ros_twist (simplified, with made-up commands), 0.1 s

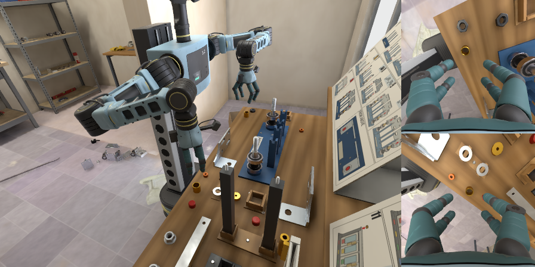R 305 -445 122, 1 2 -100, 63 -77 -1, 51, tips 18 -34 131, 19 33 131, -19 33 131, -19 -33 131. L 318 58 115, 1 0 -100, 93 -36 0, 51, tips 19 34 131, 19 -33 131, -19 -34 131, -19 34 131. Base. Camera 578 -853 543, -42 72 -55, 89 44 -10

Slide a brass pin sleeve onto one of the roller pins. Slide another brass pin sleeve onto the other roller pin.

right_twist: {linear: {x: -0.014, y: -0.011, z: -0.119}, angular: {x: -0.01, y: 0.04, z: -0.25}}
right_gripper: {position: 0.051}
right_thumb: {thumb_x: 0.000, thumb_y: 0.000, thumb_z: 0.000}
right_index: {index_x: 0.000, index_y: 0.000, index_z: 0.000}
right_middle: {middle_x: 0.000, middle_y: 0.000, middle_z: 0.000}
right_ring: {ring_x: 0.000, ring_y: 0.000, ring_z: 0.000}
left_twist: {linear: {x: -0.005, y: 0.005, z: -0.092}, angular: {x: -0.01, y: -0.04, z: -0.22}}
left_gripper: {position: 0.051}
left_thumb: {thumb_x: 0.000, thumb_y: 0.000, thumb_z: 0.000}
left_index: {index_x: 0.000, index_y: 0.000, index_z: 0.000}
left_middle: {middle_x: 0.000, middle_y: 0.000, middle_z: 0.000}
left_ring: {ring_x: 0.000, ring_y: 0.000, ring_z: 0.000}
cmd_vel: {linear: {x: 0.000, y: 0.000}, angular: {z: 0.00}}
